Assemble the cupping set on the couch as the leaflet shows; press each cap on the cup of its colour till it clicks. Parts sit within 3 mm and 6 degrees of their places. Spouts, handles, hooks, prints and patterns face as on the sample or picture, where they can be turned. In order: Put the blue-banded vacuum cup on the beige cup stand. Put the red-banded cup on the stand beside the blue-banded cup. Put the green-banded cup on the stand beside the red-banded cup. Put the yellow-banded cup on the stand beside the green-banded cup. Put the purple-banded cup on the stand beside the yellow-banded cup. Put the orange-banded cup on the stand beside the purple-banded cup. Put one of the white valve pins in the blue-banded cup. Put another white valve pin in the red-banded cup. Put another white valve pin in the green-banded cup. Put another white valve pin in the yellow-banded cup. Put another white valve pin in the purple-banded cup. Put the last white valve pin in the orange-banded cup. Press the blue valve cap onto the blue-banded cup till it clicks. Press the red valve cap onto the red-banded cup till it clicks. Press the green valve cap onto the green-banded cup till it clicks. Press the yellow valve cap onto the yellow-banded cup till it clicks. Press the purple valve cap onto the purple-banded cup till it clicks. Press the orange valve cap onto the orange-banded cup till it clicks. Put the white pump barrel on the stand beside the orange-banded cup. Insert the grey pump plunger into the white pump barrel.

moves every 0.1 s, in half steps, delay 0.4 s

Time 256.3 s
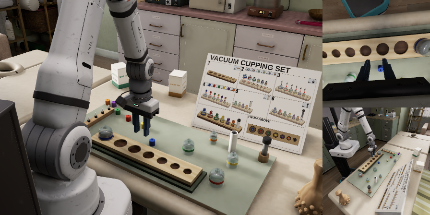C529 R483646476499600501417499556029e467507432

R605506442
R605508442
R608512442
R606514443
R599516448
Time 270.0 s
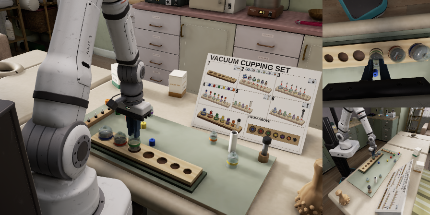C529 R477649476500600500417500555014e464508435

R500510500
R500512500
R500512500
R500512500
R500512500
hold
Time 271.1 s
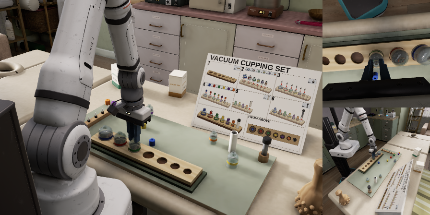C529 R477654476500600500417500555014e466511439

hold
hold
hold
hold
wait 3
R500490500
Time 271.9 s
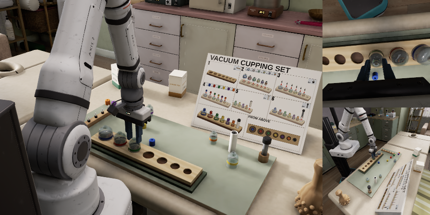C529 R477654476500600500417500556029e466511439

R503478498
R523468495
R550466493
R583474489
R605486484
R618496481
R622502483
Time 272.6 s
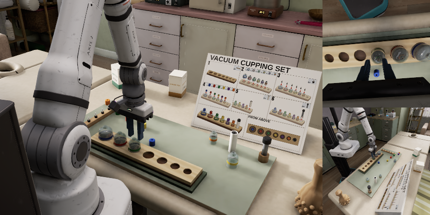C529 R480650476500600501417500555029e465509436

R619506483
R620508484
R620508482
R622510483
R619510483
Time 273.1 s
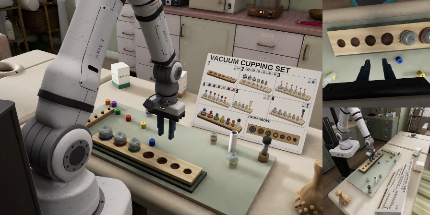C529 R507647472499600501417499555029e478509430

R619512483
R617514484
R610518484
R589522487
R560522491
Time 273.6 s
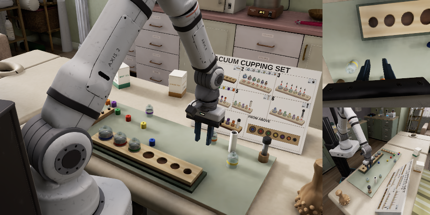C529 R534649468499600501417499555029e495516428

R530514495
hold
hold
hold
hold
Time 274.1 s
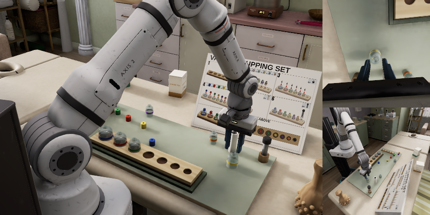C529 R559655464499600501417499555029e509526427

R500506500
R500512500
R500516500
R500516500
R498512501
R500510500
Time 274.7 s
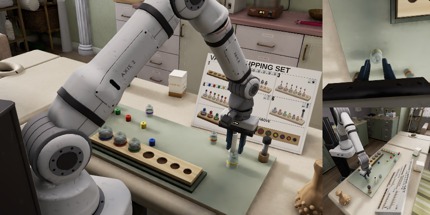C529 R560655464500600501417499555029e510527427

hold
hold
hold
R500500500500500500480
hold
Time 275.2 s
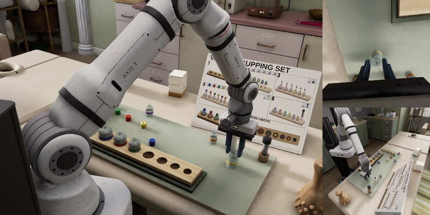C529 R560659464500600501417499555029e511529428

hold
hold
hold
hold
R500498500500500500494
hold
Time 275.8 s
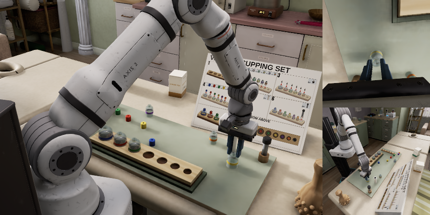C529 R560659464500600501417499555015e511529428

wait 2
R500494500
R496486500
R477468500
R454452502
R422452504
R397464505
R382478507
